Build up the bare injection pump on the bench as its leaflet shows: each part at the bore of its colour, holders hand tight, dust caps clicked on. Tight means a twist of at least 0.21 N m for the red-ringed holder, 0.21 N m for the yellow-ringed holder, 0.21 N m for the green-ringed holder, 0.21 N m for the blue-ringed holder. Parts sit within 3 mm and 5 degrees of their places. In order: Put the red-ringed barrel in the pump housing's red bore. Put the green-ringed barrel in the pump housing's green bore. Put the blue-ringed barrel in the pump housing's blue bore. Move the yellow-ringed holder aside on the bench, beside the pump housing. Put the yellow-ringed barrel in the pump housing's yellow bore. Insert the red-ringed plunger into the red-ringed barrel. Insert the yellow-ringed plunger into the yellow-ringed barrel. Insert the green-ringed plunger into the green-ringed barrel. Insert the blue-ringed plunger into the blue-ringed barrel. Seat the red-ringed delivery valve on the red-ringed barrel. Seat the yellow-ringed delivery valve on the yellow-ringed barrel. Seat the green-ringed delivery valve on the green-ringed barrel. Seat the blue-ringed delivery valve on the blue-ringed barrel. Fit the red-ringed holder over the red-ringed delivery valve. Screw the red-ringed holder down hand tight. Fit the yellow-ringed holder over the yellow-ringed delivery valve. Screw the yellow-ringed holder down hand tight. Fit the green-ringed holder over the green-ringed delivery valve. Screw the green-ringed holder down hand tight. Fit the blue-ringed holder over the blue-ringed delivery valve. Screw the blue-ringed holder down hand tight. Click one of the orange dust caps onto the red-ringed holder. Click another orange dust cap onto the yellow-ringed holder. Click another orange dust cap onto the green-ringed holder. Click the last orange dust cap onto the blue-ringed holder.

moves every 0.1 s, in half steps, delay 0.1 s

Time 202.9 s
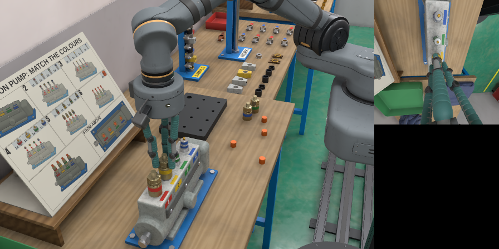C534 R482646430500600500596500528026e531556459

R500500500500610500500
R500500500500610500500
R500500500500608500500
R500500500500598500500
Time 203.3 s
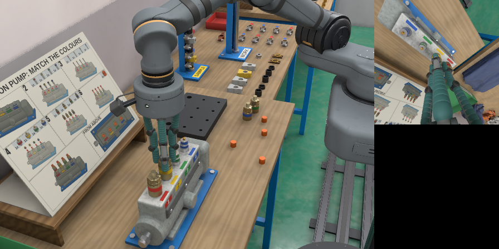C534 R482646430500600500586500449026e531558460

R500500500500580500500
R500500500500546500500
R500500500500516500500
hold
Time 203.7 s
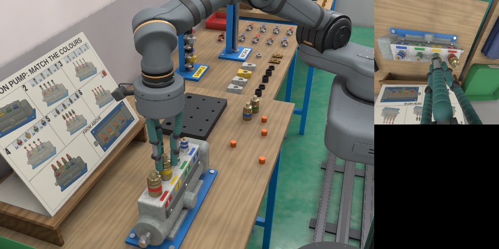C534 R482646430500600500543500410026e531558460

hold
R500500500500500500514
R500500500500500500511
hold
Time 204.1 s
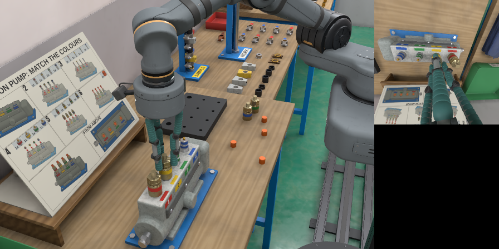C534 R482646430500600500543500410030e531558460

hold
R500500500500492500500
R500500500500454500500
R500500500500412500500
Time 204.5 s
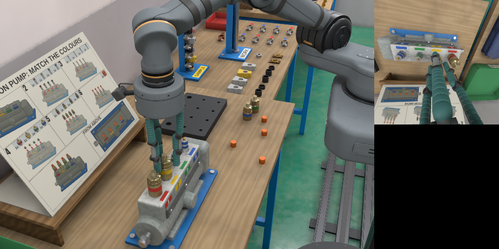C534 R482646430500600500549500413037e531558460

R500500500500392500500e500498500
R500498500500388500500
R500498500500390500500
R500500500500390500500
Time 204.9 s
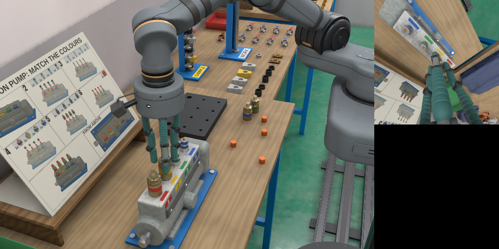C534 R482646429500600500599500483037e531557460

R499502502500390500500
R500500500500390500500
R500500500500390500500
R500500500500390500500
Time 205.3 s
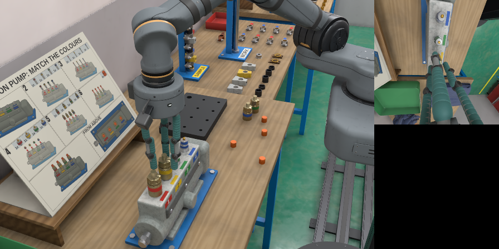C534 R482646430500600500579500562037e531555459

R500500500500390500500e500498500
R500500500500390500500
R502500501500390500500
R500500500500388500500
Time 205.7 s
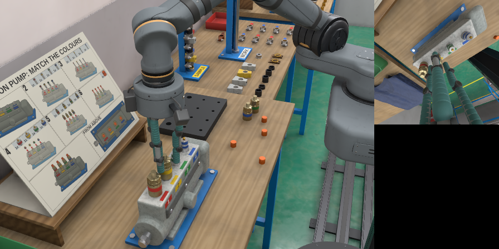C534 R482646430500600500508500600037e531554459

R500500500500388500500
R500500500500390500500
R499500502500390500500e496500499
R500500500500390500500
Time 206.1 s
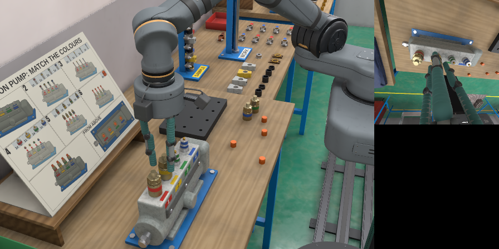C534 R482646430500600500439500580037e530553459

R500500500500390500500
R500500500502390501500
R500500500502390501500
R500500500500390500500
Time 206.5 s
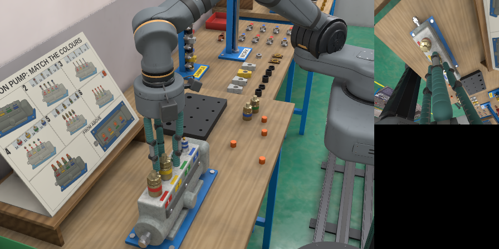C534 R482646430500600500400500509037e530552458

R500500500500388500500e498502499
R500500500500392500500
R500500500500408500500
R500500500500428500500
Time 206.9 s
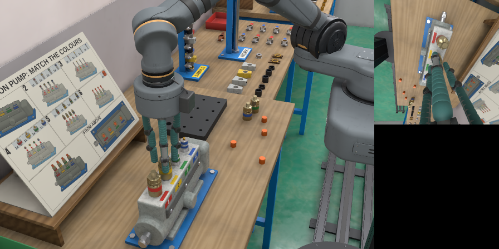C534 R482646430500600500424500434037e530552458

R500500500502460501500
R500500500
R500500500500498500500
R500500500500500500481
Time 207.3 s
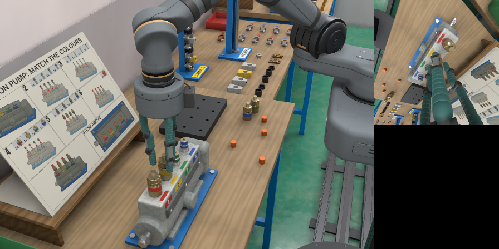C534 R482646430500600500444500417037e530552458

hold
hold
hold
hold
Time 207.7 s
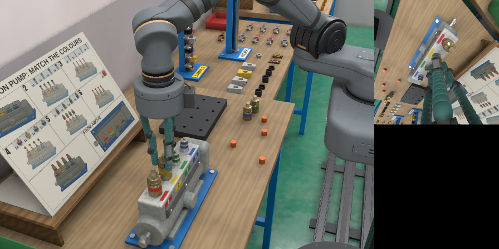C534 R482646429500600500444500417027e530552458

hold
hold
hold
R500500500500508500500
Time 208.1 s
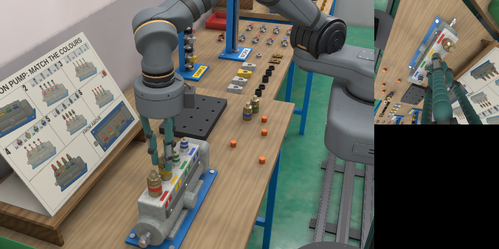C534 R482646429500600500443500418026e530552458

R500500500500546500500
R500500500500588500500
R500500500500608500500e501508503
R500500500500610500500
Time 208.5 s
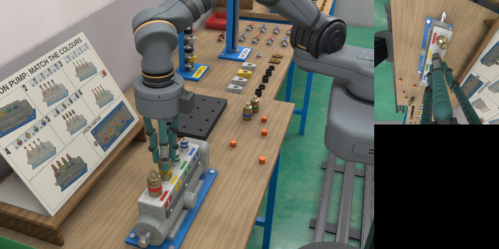C534 R482646429500600501414500450026e530552458

R500500500498610499500
R500500500498610499500
R500500500500612500500
R500500500500612500500
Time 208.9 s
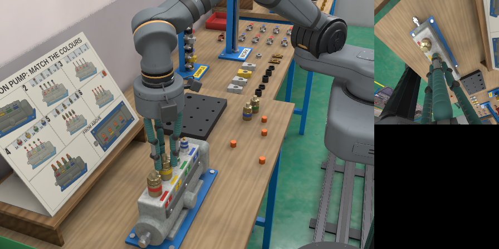C534 R482646429500600501408500540026e530553458

R500500500500610500500
R500500500500610500500e504508506
R500500500500610500500
R500500500500610500500
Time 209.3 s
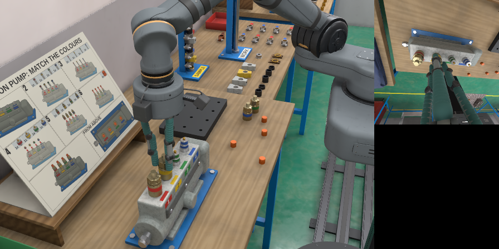C534 R482646430500600500457500590026e530554458

R500500500500610500500
R500500500500610500500
R500500500500610500500
R500500500500612500500e506508506
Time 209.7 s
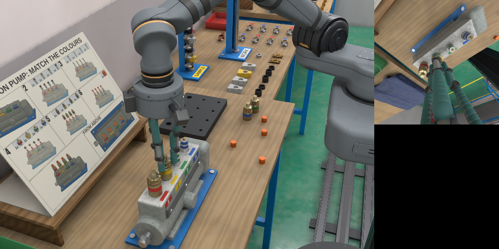C534 R482646430500600500547500588026e530555459

R500500500500612500500
R500500500500610500500
R500500500500610500500
R500500500500610500500
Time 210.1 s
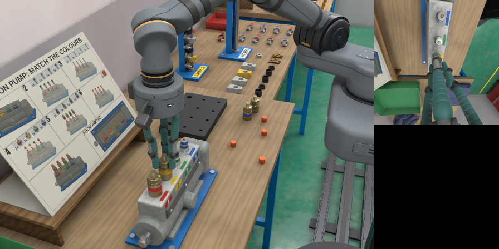C534 R482646430500600500594500534026e531556459

R500500500500612500500
R500500500500610500500
R500500500500610500500e503512503
R500500500500608500500
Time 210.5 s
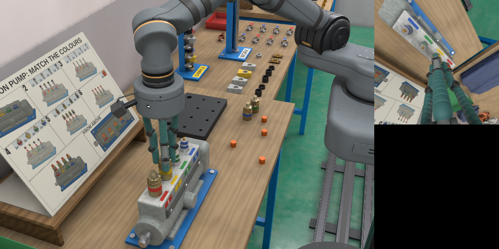C534 R482646430500600500584500445026e531558460

R500500500500592500500
R500500500500570500500
R500500500500540500500
hold
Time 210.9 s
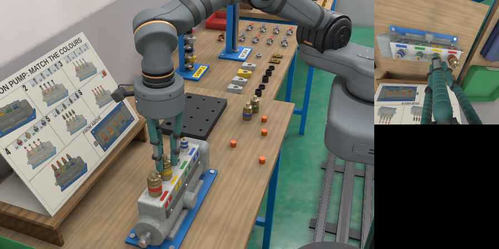C534 R482646430500600500546500411026e531559460

hold
hold
R500500500500500500514
R500500500500500500511
hold
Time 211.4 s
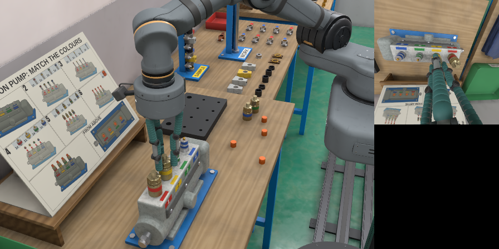C534 R482646430500600500544500410026e531559460

hold
hold
hold
R500500500500476500500
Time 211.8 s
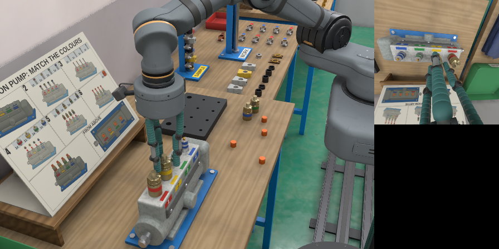C534 R482646430500600500544500410037e531559460

R500500500500432500500
R500500500500400500500
R500500500500390500500
R500500500500388500500
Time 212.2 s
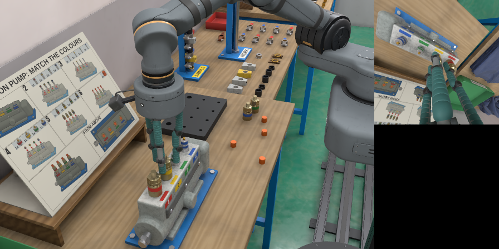C534 R482646430500600500584500445037e531558460

R502500501500388500500
R499500502500390500500e501500503
R500500500500390500500
R500500500500390500500
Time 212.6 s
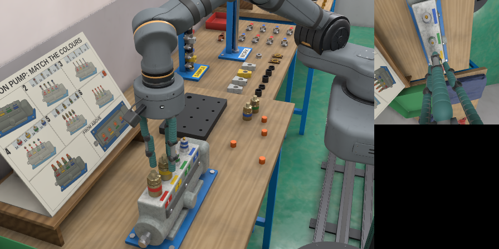C534 R482646430500600500597500525037e531556460

R500500500500388500500
R500500500500388500500
R500500500500390500500
R500500500500390500500
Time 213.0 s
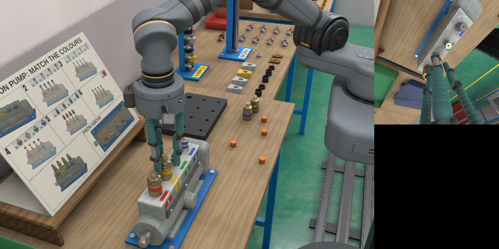C534 R482646430500600500537500593037e530555459

R500500500500390500500
R500500500500390500500e500502500
R500500500500390500500
R499500502500390500500
